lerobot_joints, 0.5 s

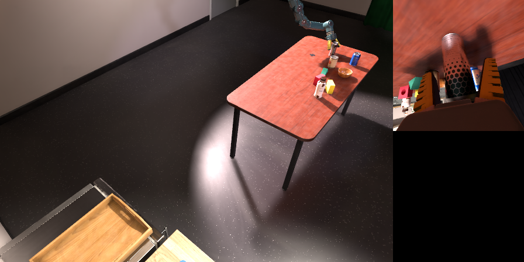R joints -2 34 -14 56 -41 -74 93, 483 -174 77, 12 -63 -77, 98 19 0, 92. Torso joints 371. Base. Camera -1434 -2295 1437, 17 70 -69, 97 -26 -2
{"j1.pos": -2.2, "j2.pos": 33.7, "j3.pos": -14.4, "j4.pos": 56.4, "j5.pos": -41.5, "j6.pos": -73.6, "j7.pos": 92.7, "grip.pos": 100, "t1.pos": 371.3, "forward.pos": 0.0, "left.pos": 0.0, "turn_left.pos": 0.0}

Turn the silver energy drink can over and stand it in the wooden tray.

{"j1.pos": -2.2, "j2.pos": 33.7, "j3.pos": -14.5, "j4.pos": 56.3, "j5.pos": -41.5, "j6.pos": -73.4, "j7.pos": 92.7, "grip.pos": 58, "t1.pos": 371.3, "forward.pos": -0.1, "left.pos": -0.1, "turn_left.pos": 0.0}
